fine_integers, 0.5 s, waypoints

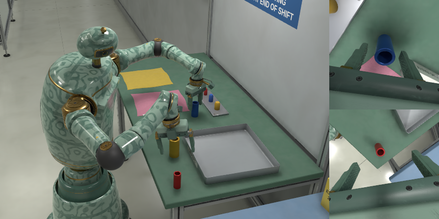R 492 -249 173, 19 1 -98, 98 -1 19, 110. L 530 296 65, 0 -1 -100, -59 -81 1, 67. Base. Camera 598 -1438 1048, -11 86 -50, 99 13 0
49240,-24906,17281,21311,21148,2130,11000,53048,29614,6512,29803,-9671,8,6674,0,0,0

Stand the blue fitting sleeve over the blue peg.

49223,-24912,17307,21313,21149,2126,11000,53053,29588,5717,29810,-9669,51,3174,7,2,0
